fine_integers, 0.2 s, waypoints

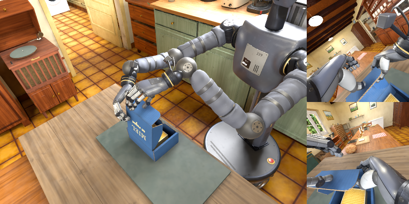R 744 -1 174, -10 81 -58, 99 15 4, 9, tips 15 36 124, 21 62 125, 4 60 124, -13 66 121, -28 59 109. L 716 32 252, 52 -5 -85, -85 9 -52, 48, tips 17 -16 125, 21 -79 125, 4 -79 125, -13 -80 121, -28 -82 110. Base. Camera 853 574 766, -26 -69 -68, -90 42 -9
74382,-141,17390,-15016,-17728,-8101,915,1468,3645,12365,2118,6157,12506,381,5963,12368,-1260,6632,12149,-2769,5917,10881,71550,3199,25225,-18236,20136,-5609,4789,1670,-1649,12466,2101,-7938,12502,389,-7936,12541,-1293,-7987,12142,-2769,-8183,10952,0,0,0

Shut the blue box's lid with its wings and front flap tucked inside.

74499,-27,17300,-15029,-17718,-8100,0,1590,4161,12216,2112,6189,12489,382,6029,12456,-1256,6626,12152,-2764,5956,10883,71550,3199,23225,-18995,20979,-4323,5606,1586,-885,12502,2095,-8019,12538,392,-7941,12538,-1293,-8057,12140,-2762,-8201,10949,-50,0,3
